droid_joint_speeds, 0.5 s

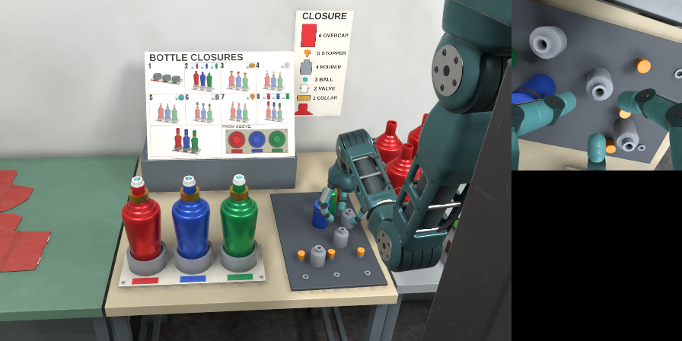R joints -1 5 101 -14 -69 -158, 473 -20 103, 0 0 -100, -94 35 0, 45, tips 0 -31 152, 27 15 152, -27 15 152. Torso joints 755. Base. Camera -422 391 839, 82 -18 -54, -19 -98 2

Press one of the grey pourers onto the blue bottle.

[0.03, -0.01, -0.04, 0.01, 0.06, -0.01, 0.69, 0.000, 0.000, 0.000, 0.000, 0.000, 0.000, 0.000, 0.000, 0.000, 0.000, 0.000, 0.000, 0.000]
